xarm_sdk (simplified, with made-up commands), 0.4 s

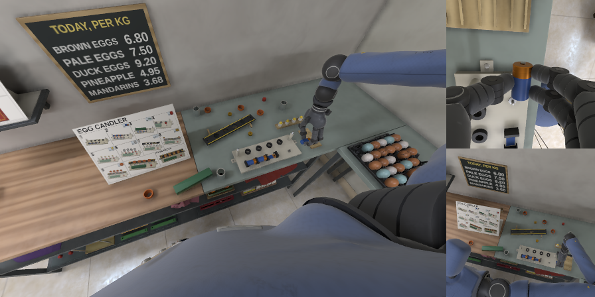R 522 -575 93, -17 -2 -99, -98 -9 17, 18, tips 0 -19 176, 15 21 178, -15 21 178. Base. Head -14 56. Camera 123 -27 788, 54 -13 -83, -25 -97 -1
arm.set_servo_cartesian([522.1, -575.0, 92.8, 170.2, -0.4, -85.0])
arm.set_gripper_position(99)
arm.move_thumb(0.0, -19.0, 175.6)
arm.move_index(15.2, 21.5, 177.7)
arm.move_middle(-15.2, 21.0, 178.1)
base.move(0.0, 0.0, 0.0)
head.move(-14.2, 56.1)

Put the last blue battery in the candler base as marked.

arm.set_servo_cartesian([514.6, -472.5, 93.7, 169.9, 0.0, -85.0])
arm.set_gripper_position(17)
arm.move_thumb(0.0, 7.3, 162.4)
arm.move_index(15.2, -0.3, 168.8)
arm.move_middle(-15.2, -2.7, 169.0)
base.move(-0.1, -0.1, 0.0)
